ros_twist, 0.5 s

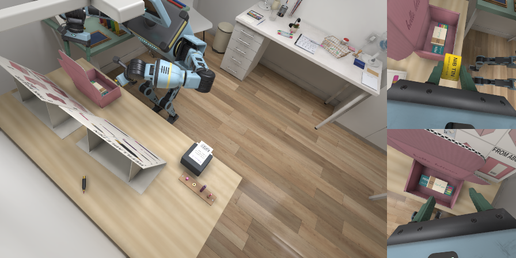R 577 -109 210, 33 10 -94, 56 -82 11, 81. L 517 126 165, -1 -64 -77, -100 2 0, 39. Base. Camera 936 752 878, -51 -20 -84, -58 79 17

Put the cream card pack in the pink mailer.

right_twist: {linear: {x: 0.068, y: -0.099, z: 0.056}, angular: {x: -0.15, y: 0.15, z: 1.01}}
right_gripper: {position: 0.036}
left_twist: {linear: {x: 0.053, y: -0.168, z: -0.049}, angular: {x: 0.00, y: 0.00, z: 0.00}}
left_gripper: {position: 0.029}
cmd_vel: {linear: {x: 0.000, y: 0.000}, angular: {z: 0.000}}
